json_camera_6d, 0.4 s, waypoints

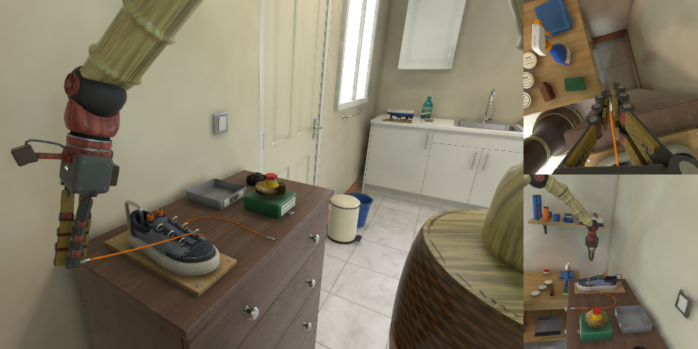R -320 137 482, -22 97 11, -71 -24 66, 5. Base. Camera 440, 1 -94 -33
{"arm": {"position": [-0.320, 0.137, 0.482], "rotation": [-0.668, -0.063, -0.741, -0.711, -0.238, 0.661], "gripper": 0.005}, "base": [0.000, 0.000, 0.000]}

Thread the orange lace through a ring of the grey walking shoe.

{"arm": {"position": [-0.370, 0.156, 0.417], "rotation": [-0.659, -0.015, -0.752, -0.729, -0.231, 0.644], "gripper": 0.000}, "base": [0.000, 0.000, 0.000]}
